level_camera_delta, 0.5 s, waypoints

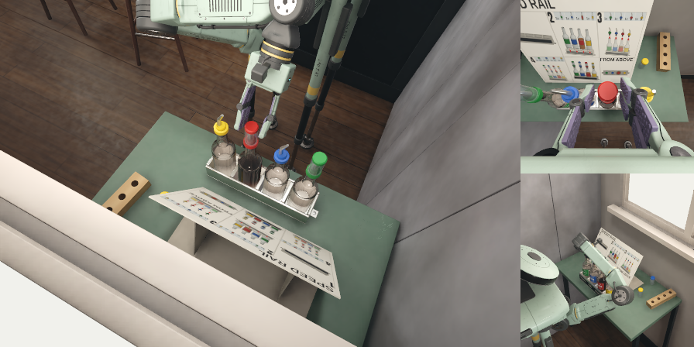R 14 552 389, -26 82 -51, -89 0 45, 42. Base. Camera 847, 5 90 44, 100 -5 0

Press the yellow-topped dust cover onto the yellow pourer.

R489468511502500499513 B500500500
